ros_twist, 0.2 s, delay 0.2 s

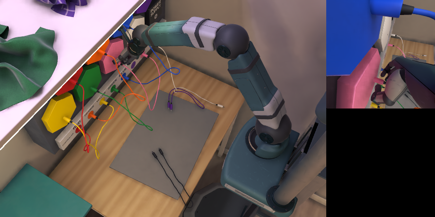R 709 -17 446, 54 53 -65, -6 -75 -66, 16, tips 17 25 106, 17 68 107, 7 44 73. Base. Camera 95 681 1493, 27 -48 -83, -86 -51 1

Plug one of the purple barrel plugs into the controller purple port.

twist: {linear: {x: -0.115, y: -0.018, z: 0.021}, angular: {x: -0.01, y: -0.01, z: -0.08}}
gripper: {position: 0.034}
thumb: {thumb_x: -0.007, thumb_y: -0.039, thumb_z: 0.025}
index: {index_x: -0.007, index_y: 0.038, index_z: 0.025}
middle: {middle_x: 0.000, middle_y: 0.000, middle_z: 0.000}
cmd_vel: {linear: {x: 0.000, y: 0.000}, angular: {z: 0.00}}
